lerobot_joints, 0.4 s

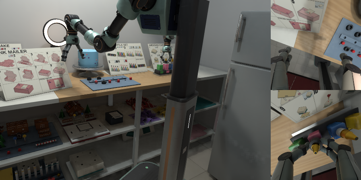R joints 19 56 47 51 -84 97, 393 -704 127, -4 -1 -100, -66 -75 3, 22, tips 0 -22 145, 12 19 146, -12 16 146. L joints 38 -5 78 -5 -115 91, 589 196 220, 0 0 -100, 0 -100 0, 126, tips 0 75 145, 12 -74 147, -12 -74 147. Torso joints 891. Base. Camera -520 997 466, 56 -76 -32, -79 -61 6
{"right_j1.pos": 18.6, "right_j2.pos": 56.1, "right_j3.pos": 47.3, "right_j4.pos": 50.7, "right_j5.pos": -84.1, "right_j6.pos": 97.0, "right_grip.pos": 18, "right_thumb_x.pos": 0.0, "right_thumb_y.pos": -21.7, "right_thumb_z.pos": 144.6, "right_index_x.pos": 11.5, "right_index_y.pos": 19.1, "right_index_z.pos": 146.3, "right_middle_x.pos": -11.5, "right_middle_y.pos": 16.2, "right_middle_z.pos": 145.6, "left_j1.pos": 37.8, "left_j2.pos": -5.5, "left_j3.pos": 77.7, "left_j4.pos": -4.8, "left_j5.pos": -115.4, "left_j6.pos": 91.4, "left_grip.pos": 100, "left_thumb_x.pos": 0.0, "left_thumb_y.pos": 75.1, "left_thumb_z.pos": 145.5, "left_index_x.pos": 11.5, "left_index_y.pos": -74.1, "left_index_z.pos": 146.5, "left_middle_x.pos": -11.5, "left_middle_y.pos": -74.1, "left_middle_z.pos": 146.5, "t1.pos": 891.2, "forward.pos": 0.0, "left.pos": 0.0, "turn_left.pos": 0.0}

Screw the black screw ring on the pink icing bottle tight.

{"right_j1.pos": 21.2, "right_j2.pos": 55.8, "right_j3.pos": 43.6, "right_j4.pos": 51.2, "right_j5.pos": -84.4, "right_j6.pos": 147.6, "right_grip.pos": 6, "right_thumb_x.pos": 0.0, "right_thumb_y.pos": 3.9, "right_thumb_z.pos": 132.8, "right_index_x.pos": 11.5, "right_index_y.pos": -2.8, "right_index_z.pos": 137.4, "right_middle_x.pos": -11.5, "right_middle_y.pos": -1.7, "right_middle_z.pos": 137.9, "left_j1.pos": 37.7, "left_j2.pos": -5.5, "left_j3.pos": 77.7, "left_j4.pos": -4.7, "left_j5.pos": -115.4, "left_j6.pos": 91.4, "left_grip.pos": 100, "left_thumb_x.pos": 0.0, "left_thumb_y.pos": 75.2, "left_thumb_z.pos": 145.4, "left_index_x.pos": 11.5, "left_index_y.pos": -74.1, "left_index_z.pos": 146.5, "left_middle_x.pos": -11.5, "left_middle_y.pos": -74.1, "left_middle_z.pos": 146.5, "t1.pos": 891.2, "forward.pos": -0.1, "left.pos": 0.1, "turn_left.pos": 0.0}
